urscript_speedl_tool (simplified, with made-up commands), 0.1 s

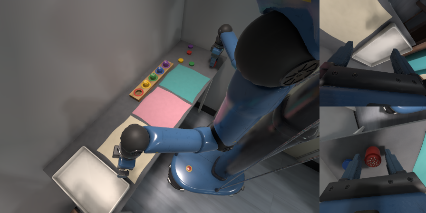R 374 713 859, 0 100 0, -58 0 -82, 58. L -140 590 155, -33 95 0, -2 0 -100, 94. Base. Camera 748, -1 83 56, 100 1 0

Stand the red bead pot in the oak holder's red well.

right: speedl(in_tool([0.000, 0.000, 0.000, 0.00, 0.00, 0.00]), a=5)
right: rq_move(171)
left: speedl(in_tool([0.000, 0.000, 0.000, 0.00, 0.00, 0.00]), a=5)
left: rq_move(0)
set_base([0.000, 0.000, 0.00])
